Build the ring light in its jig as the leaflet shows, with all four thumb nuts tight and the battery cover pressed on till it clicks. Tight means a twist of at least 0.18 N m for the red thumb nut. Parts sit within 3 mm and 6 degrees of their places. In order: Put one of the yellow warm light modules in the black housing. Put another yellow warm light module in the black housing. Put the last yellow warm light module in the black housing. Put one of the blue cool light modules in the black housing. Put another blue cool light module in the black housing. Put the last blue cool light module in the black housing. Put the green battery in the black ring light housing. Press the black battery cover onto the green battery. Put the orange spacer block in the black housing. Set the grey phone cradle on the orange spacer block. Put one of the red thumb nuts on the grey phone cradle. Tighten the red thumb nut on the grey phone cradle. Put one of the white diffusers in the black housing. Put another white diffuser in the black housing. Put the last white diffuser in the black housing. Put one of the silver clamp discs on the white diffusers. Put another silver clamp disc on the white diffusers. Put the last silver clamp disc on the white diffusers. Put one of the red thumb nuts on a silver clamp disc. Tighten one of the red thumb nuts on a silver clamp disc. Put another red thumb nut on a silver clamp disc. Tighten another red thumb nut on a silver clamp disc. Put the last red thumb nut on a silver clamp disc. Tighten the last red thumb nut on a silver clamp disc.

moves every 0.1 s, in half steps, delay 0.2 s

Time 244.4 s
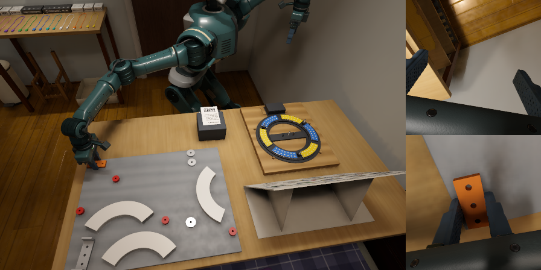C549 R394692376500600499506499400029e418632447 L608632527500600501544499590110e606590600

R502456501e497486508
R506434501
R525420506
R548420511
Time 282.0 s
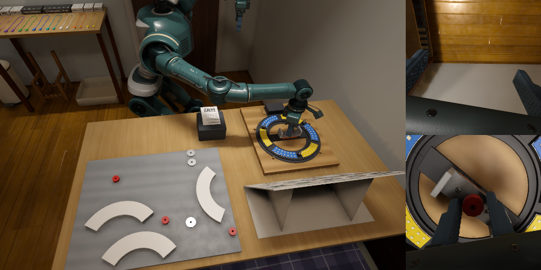C549 R594683415509599496460500408032e514630418 L544632559500600501506499600110e515591625

R499500502500396504500
R500500500500396504500
R502498501498392503500
R500500500498394503500
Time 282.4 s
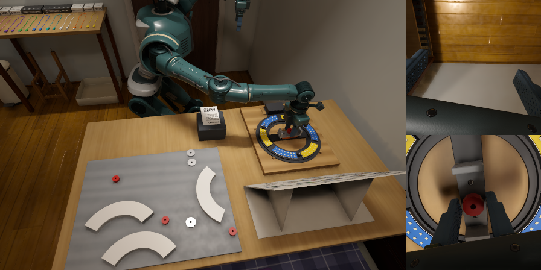C549 R594683416507600502536500407032e515630419 L544632559500600501506499600110e515591625

R500500500498394503500
R500500500496396502500
R500500500497398501500
R498500499497400501500
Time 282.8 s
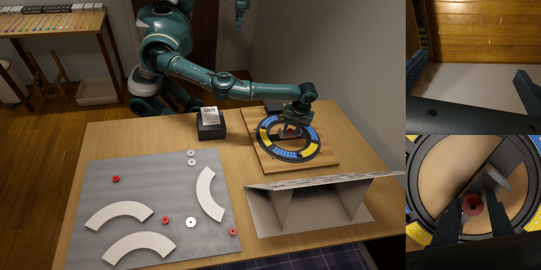C549 R594683416503600504592499462032e518629423 L545632559500600501506499600110e515591625

R499500502497406501500
R500500500497412501500
R500500500497418501500
R500500500498424499500
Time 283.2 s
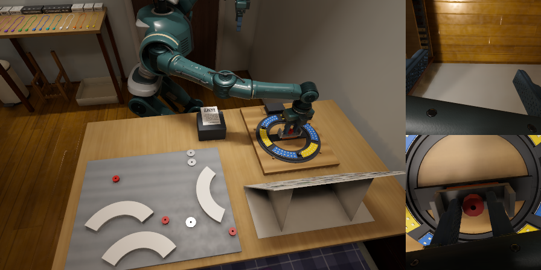C549 R594683416501600503594498535032e519629425 L544632559500600501506499600110e515591625

R500500500498430499500
R498500499498450499500
R500500500500478500500
hold
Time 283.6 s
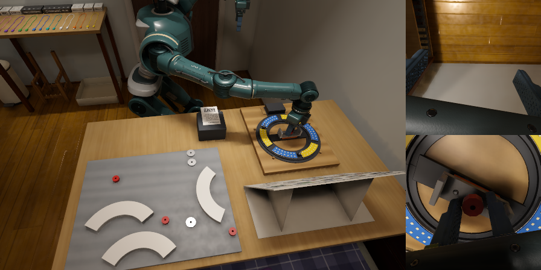C549 R594683416501600501562498579032e519629425 L544632559500600501506499600110e515591625

hold
hold
R500500500500500500468
hold
hold
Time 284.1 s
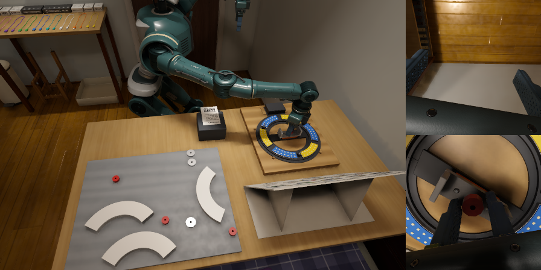C549 R594683416501600501558498582032e519629425 L544632559500600501506499600110e515591625

hold
hold
hold
R500500500500512500500
R500500500500536500500
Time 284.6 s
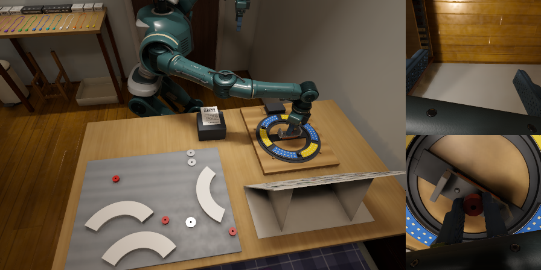C549 R594683416501600501557499582023e519629425 L544632559500600501506499600110e515591625

R500500500500564500500
R500500500500590500500
R500500500500604500500
R500500500500610500500
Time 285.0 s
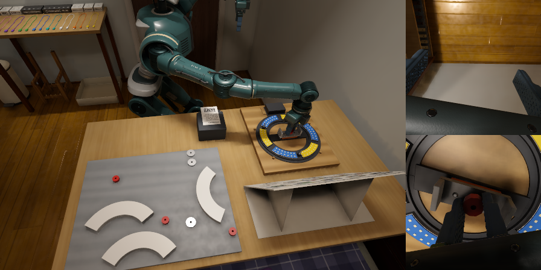C549 R594683416501600501582499557023e519629425 L544632559500600501506499600110e515591625

R500500500500610500500
R500500500500612500500
R500500500500612500500
R500500500500610500500
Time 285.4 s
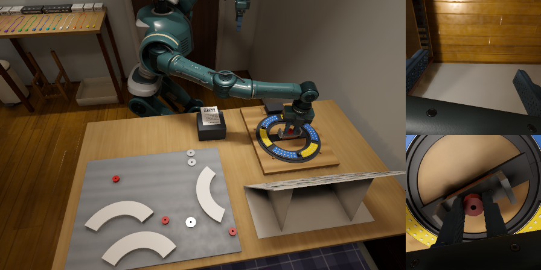C549 R594683416501600501597500477023e519629425 L545632559500600501506499600110e515591625

R500500500500610500500
R500500500500610500500
R500500500500610500500
R499500502500610500500
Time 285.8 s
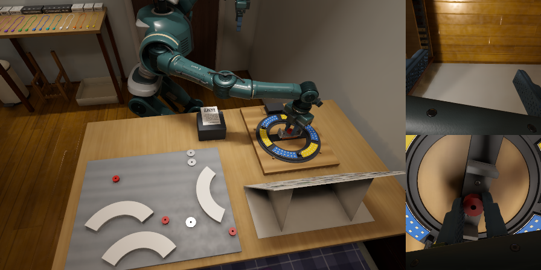C549 R594683416501600501547501412023e519629425 L545632559500600501506499600110e515591625

R499500502500610500500
R499500502500612500500
R499500502500612500500
R499500502500610500500
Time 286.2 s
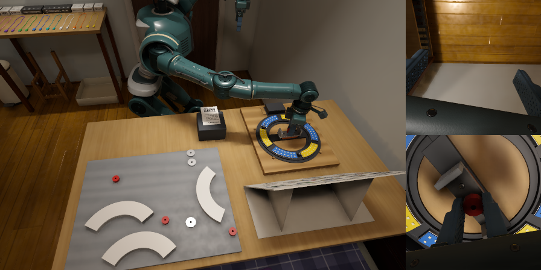C549 R594683416501600501465501406023e519629425 L545632559500600501506499600110e515591625

R499500502500610500500
R499500502500608500500
R499500502502612501500
R499500502500610500500
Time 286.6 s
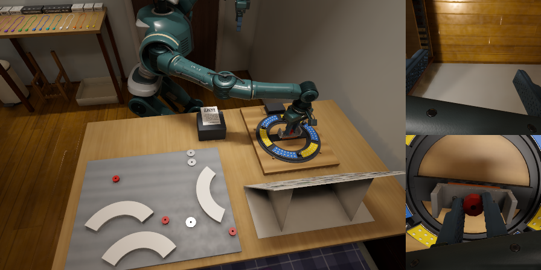C549 R594683416501600501407501464023e519630425 L545632559500600501506499600110e515591625

R501500503500610500500
R501500503501610498500
R501500503501610498500
R499500502500610500500
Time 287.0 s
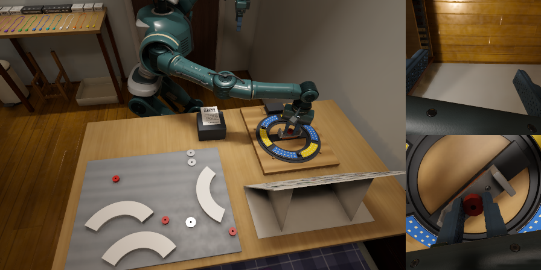C549 R594683416501600501411500546023e519630426 L545632559500600501506499600110e515591625

R502500501500598500500
R502500501500576500500
R502500501500548500500
hold
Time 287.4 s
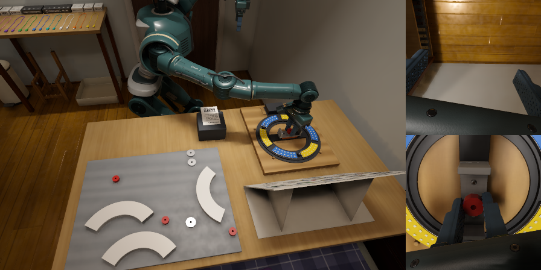C549 R594683416501600501467499595023e519630426 L544632559500600501506499600110e515591625

R502500501501504498500
hold
R502500501500500500500
hold
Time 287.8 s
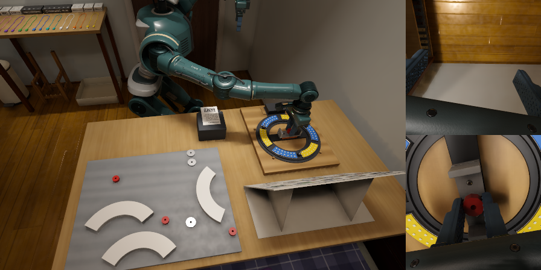C549 R594683416501600501482499598023e519630426 L544632559500600501506499600110e515591625

hold
R502498501500476500510
R502498501500446500509
R500498500500418500500
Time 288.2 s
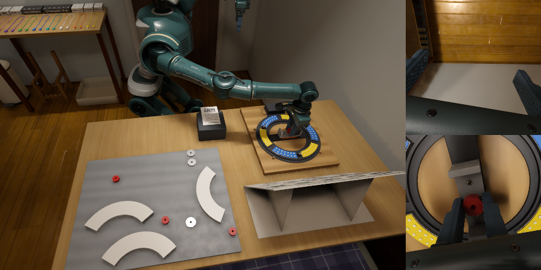C549 R594683416500600501480499598023e519630426 L544632559500600501506499600110e515591625

R498500499500398500500
R498500499500390500500
R500500500500386500500
R501500498500384500500
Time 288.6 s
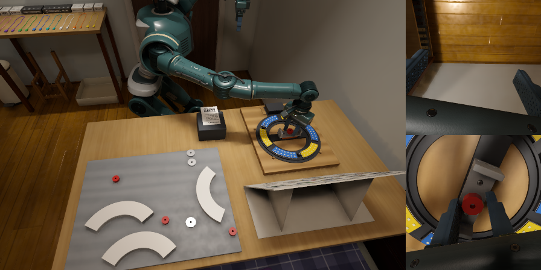C549 R594683416501600501424500565032e519630426 L544632559500600501506499600110e515591625

R500500500500388500500
R500500500500386500500
R500500500500386500500
R500500500500386500500
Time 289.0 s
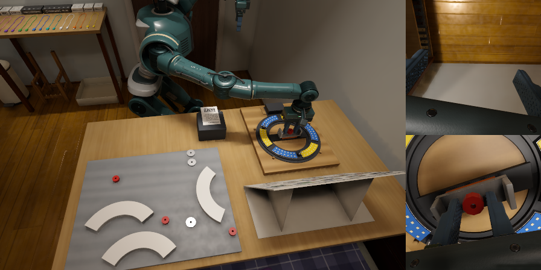C549 R594683416501600501401501484032e519630425 L545632559500600501506499600110e515591625

R500500500500386500500
R500500500500386500500
R500500500500386500500
R500500500500386500500
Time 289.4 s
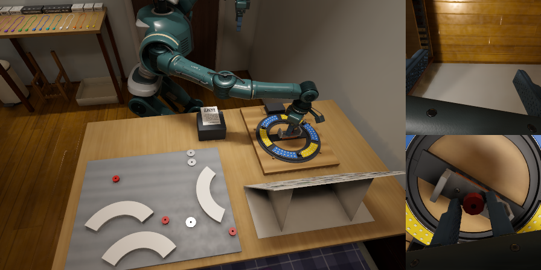C549 R594683416501600501449501414032e519629425 L545632559500600501506499600110e515591625

R500500500500386500500
R500500500500386500500
R500500500500388500500
R500500500500388500500
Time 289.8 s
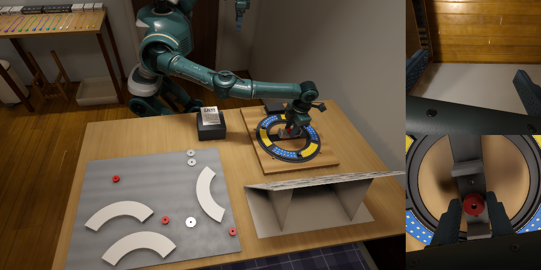C549 R594683416501600501534501406032e519629425 L545632559500600501506499600110e515591625

R500500500500386500500
R500498500500386500500
R501498498500388500500
R500500500500388500500
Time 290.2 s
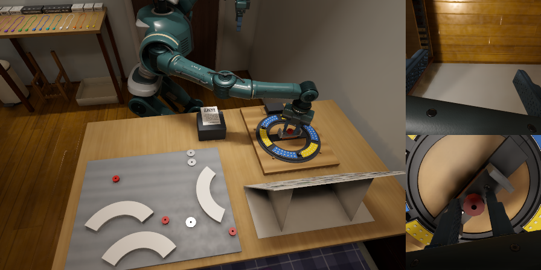C549 R594683416501600501594500465032e519629425 L545632559500600501506499600110e515591625

R500500500500384500500
R500500500500386500500
R500500500500392500500
R500500500500410500500
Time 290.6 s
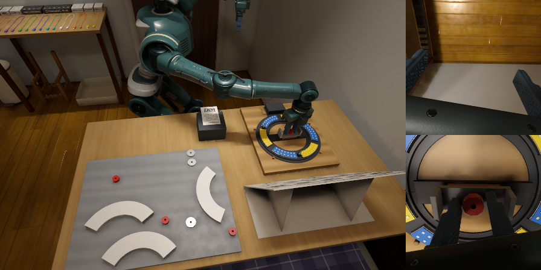C549 R594683416501600501587498549032e519629425 L545632559500600501506499600110e515591625

R500500500500436500500
R500500500500466500500
hold
hold
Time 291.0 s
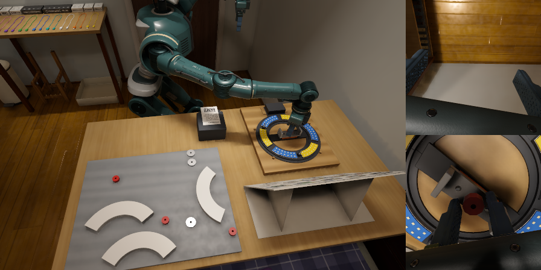C549 R594683416501600502545498589032e519629425 L545632559500600501506499600110e515591625

R500500500499500502468
hold
hold
hold
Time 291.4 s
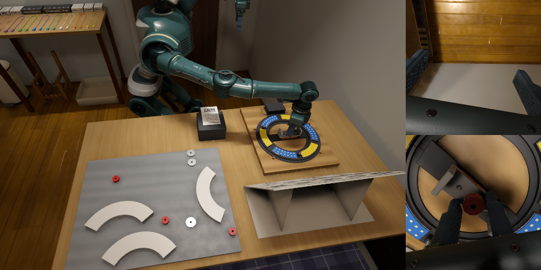C549 R594683416500600501543499590027e519629425 L545632559500600501506499600110e515591625

R500500500500504500500
R500500500500524500500
R500500500501550498500
R500500500501580498500
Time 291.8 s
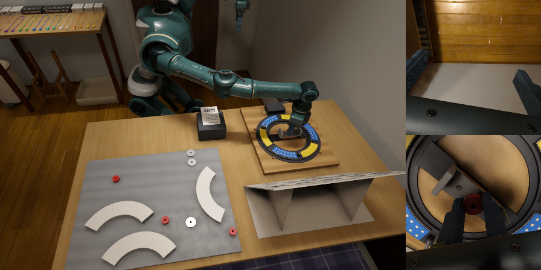C549 R594683416500600501546499589023e519628426 L545632559500600501506499600110e515591625

R500500500500602500500
R500500500500612500500
R500500500500614500500
R500500500500614500500
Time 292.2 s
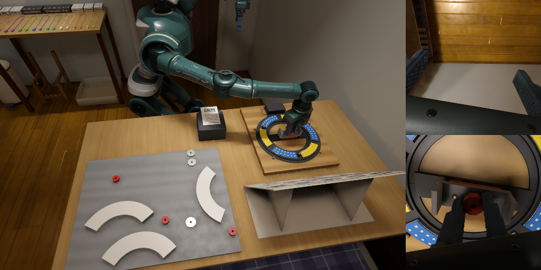C549 R594683416501600501590499543023e519629425 L545632559500600501506499600110e515591625

R500500500500612500500
R500500500500614500500
R500500500500614500500
R500500500500614500500
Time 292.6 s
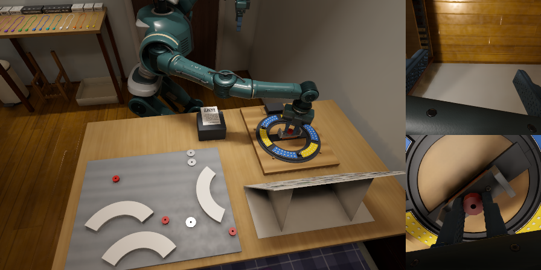C549 R594683416501600501591500458023e519629426 L545632559500600501506499600110e515591625

R500500500500614500500
R500500500500614500500
R500500500500614500500
R500500500500614500500
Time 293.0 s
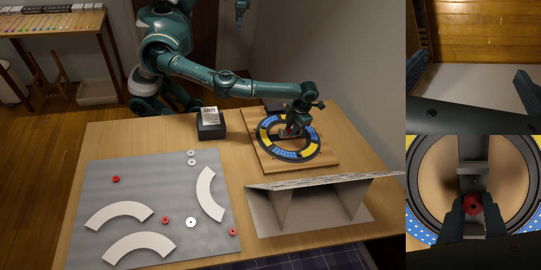C549 R594683416501600501527501404023e519629426 L545632559500600501506499600110e515591625

R500500500500614500500
R500500500500614500500
R500500500500612500500
R500500500500612500500
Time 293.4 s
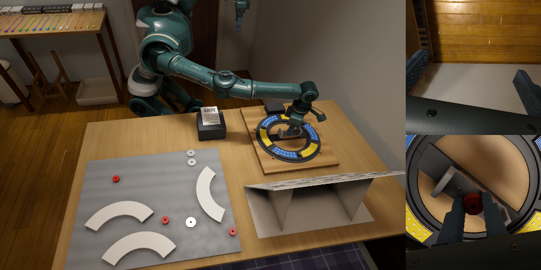C549 R594683416501600502443502418023e519629425 L545632559500600501506499600110e515591625

R500500500500612500500
R500500500500614500500
R500500500500614500500
R500500500500612500500
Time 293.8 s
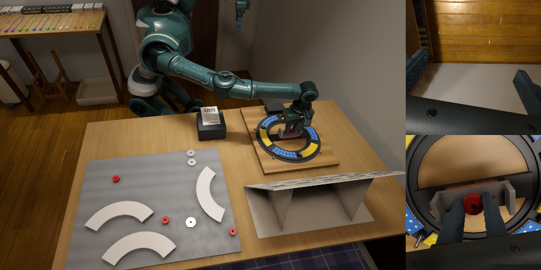C549 R594683416501600501401501490023e519630425 L545632559500600501506499600110e515591625

R500500500500614500500
R500500500500614500500
R500500500500608500500
R500500500500588500500
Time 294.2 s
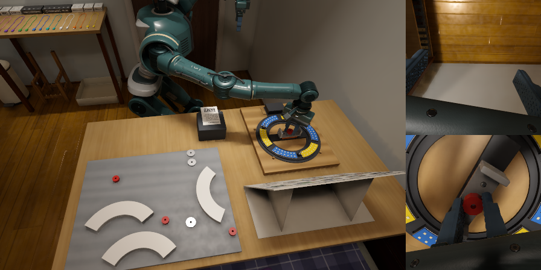C549 R594683416501600501428500569023e519630425 L545632559500600501506499600110e515591625

R500500500500564500500
R500500500500536500500
hold
hold
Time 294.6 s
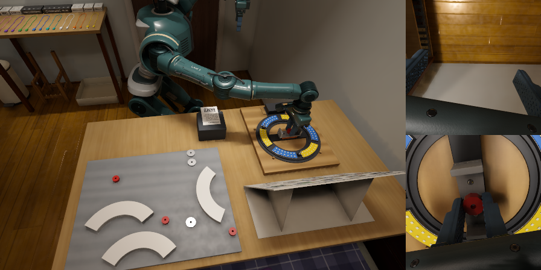C549 R594683416501600501480499598023e519630425 L545632559500600501506499600110e515591625

R500500500500476500510
R500500500500448500509
R500500500500420500500
R500500500500398500500
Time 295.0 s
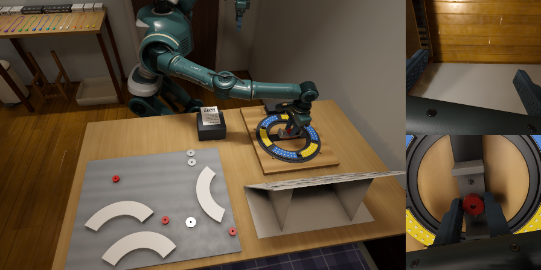C549 R594683416501600501469499595032e519630425 L545632559500600501506499600110e515591625

R500500500500388500500
R500500500500388500500
R500500500500386500500
R500500500500386500500
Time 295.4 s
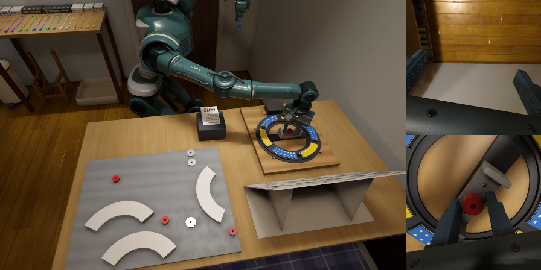C549 R594683416501600501411500546032e519630425 L545632559500600501506499600110e515591625

R500500500500386500500
R500500500500386500500
R502500501500388500500
R502500501500386500500
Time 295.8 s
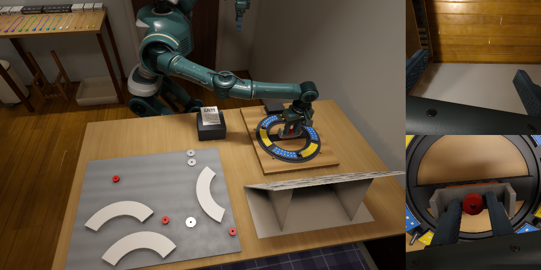C549 R594683416501600501408501462032e519630425 L545632559500600501506499600110e515591625

R500500500500388500500
R498500499500388500500
R500500500500386500500
R500500500500386500500
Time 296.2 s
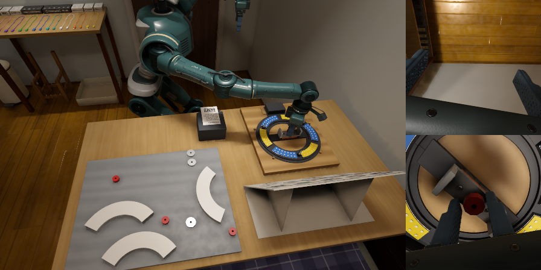C549 R594683416500600501470501405032e519629426 L545632559500600501506499600110e515591625

R500500500500386500500
R500500500500386500500
R500500500500386500500
R500500500500386500500
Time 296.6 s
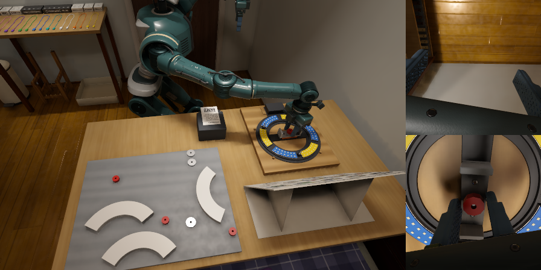C549 R594683416501600501553501415032e519629426 L545632559500600501506499600110e515591625

R500500500500386500500
R500500500500388500500
R500500500500388500500
R500500500500386500500
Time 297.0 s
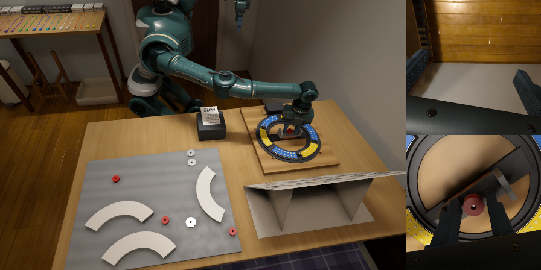C549 R594683416501600501599499486032e519629425 L545632559500600501506499600110e515591625

R500500500500386500500
R500500500500390500500
R500500500500410500500
R500500500500436500500
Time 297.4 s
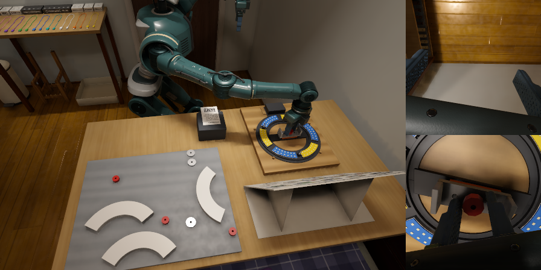C549 R594683416501600501575498566032e519629425 L545632559500600501506499600110e515591625

R500500500499466502500
hold
hold
hold
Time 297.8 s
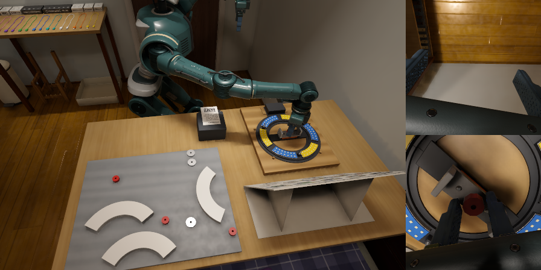C549 R594683416501600501542499591032e519629425 L544632559500600501506499600110e515591625

R500500500500500500468
hold
hold
hold
R500500500501514498500
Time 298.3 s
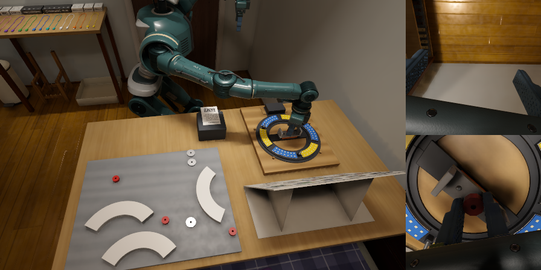C549 R594683416501600501543499590024e519629425 L545632559500600501506499600110e515591625

R500500500501536498500
R500500500500564500500
R500500500502592501500
R500500500502608501500
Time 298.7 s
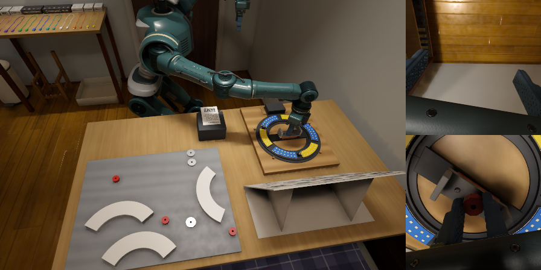C549 R594683416501600501560499580024e519629425 L545632559500600501506499600110e515591625

R500500500500614500500
R500500500500612500500
R500500500500612500500
R500500500500612500500
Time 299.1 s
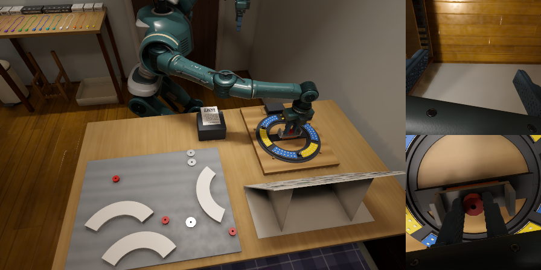C549 R594683416500600501599499511024e519629426 L545632559500600501506499600110e515591625

R500500500500614500500
R500500500500614500500
R500500500500614500500
R500500500500614500500
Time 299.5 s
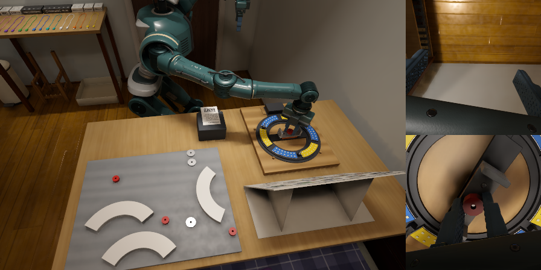C549 R594683416501600502573501432024e519629426 L545632559500600501506499600110e515591625

R500500500500614500500
R500500500500614500500
R500500500500614500500
R499500502500614500500
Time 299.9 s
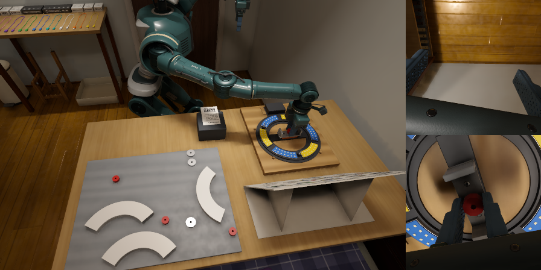C549 R594683416501600502495502400024e519629426 L545632559500600501506499600110e515591625

R499500502500612500500
R499500502500612500500
R499500502500614500500
R499500502500614500500
